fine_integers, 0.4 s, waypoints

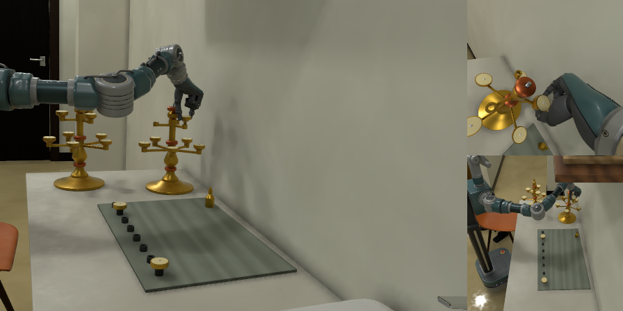R 698 -324 268, 0 0 -100, 100 -5 0, 21, tips 15 21 124, 15 70 125, 6 45 63, -10 43 56, -22 42 50. Base. Camera -601 -1403 495, 81 55 -20, 57 -82 7
69774,-32409,26826,22762,21631,85,2135,1510,2084,12446,1511,6980,12520,647,4459,6301,-1001,4302,5558,-2195,4175,5043,0,0,0

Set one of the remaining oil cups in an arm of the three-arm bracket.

69694,-32393,25595,22762,21633,91,579,1607,3553,12149,1704,5545,12185,647,4461,6327,-1014,4328,5548,-2140,4125,5079,5,7,1
